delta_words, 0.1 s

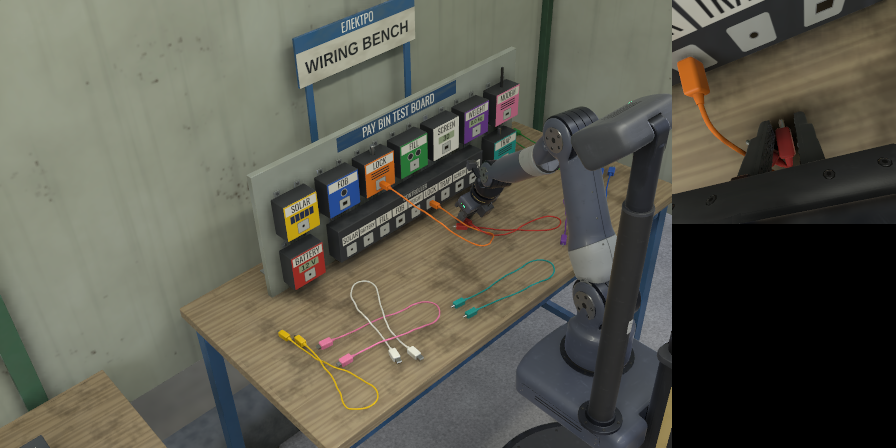R 252 1225 1688, -29 86 41, 81 0 59, 25. Base. Camera 1242, -5 58 81, 100 8 0

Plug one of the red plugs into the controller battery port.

R right 5 down 1 near 7 B500500500
